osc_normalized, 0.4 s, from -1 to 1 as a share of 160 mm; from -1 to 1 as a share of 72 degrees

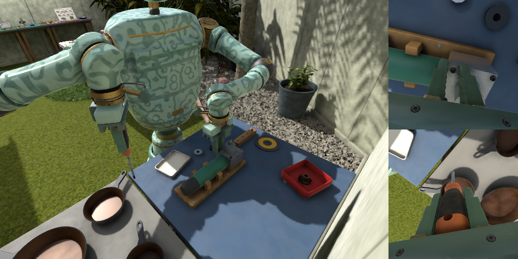R 398 -308 271, -1 -3 -100, 88 -47 1, 30. L 407 8 83, 0 0 -100, -11 99 0, 17. Base. Camera 830 -385 585, -67 46 -58, 60 80 -5

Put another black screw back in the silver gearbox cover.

[0.000, 0.000, 0.000, 0.000, 0.000, 0.000, 1.00, 0.001, 0.001, 0.055, 0.000, 0.000, 0.000, 0.69, 0.000, 0.000, 0.000]
